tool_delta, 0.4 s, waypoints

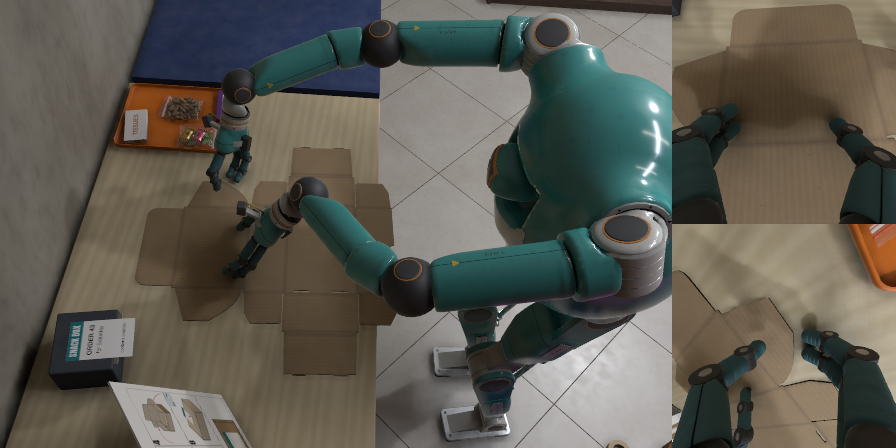R -198 1147 944, -18 95 -25, 53 31 79, 39, tips 0 -29 145, 12 27 146, -12 27 146. L -156 1149 761, -63 78 0, 7 6 100, 101, tips 0 60 145, 12 -58 147, -12 -58 147. Base. Camera 1171, 3 81 59, 100 -4 0

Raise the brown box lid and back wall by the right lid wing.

R501490504500500500502t500500501i500502500m500501500 L489498509500498499507t500503500i500500500m500493499 B500500500
